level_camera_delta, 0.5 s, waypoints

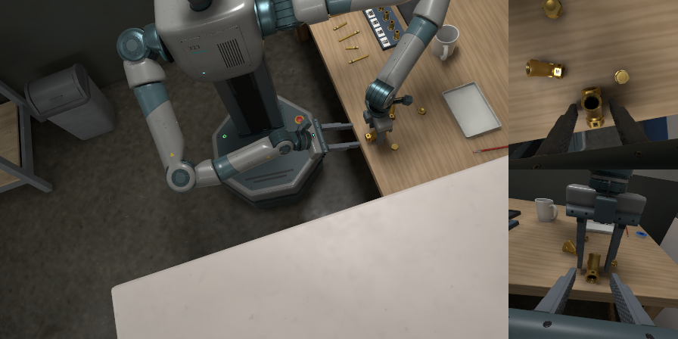R 55 1378 676, 89 41 21, 22 0 -97, 62. L 138 1415 694, 0 100 0, 23 0 -97, 58. Camera 1446, -19 91 38, 98 20 0

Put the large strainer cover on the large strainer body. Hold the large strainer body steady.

R521510505 L500478501
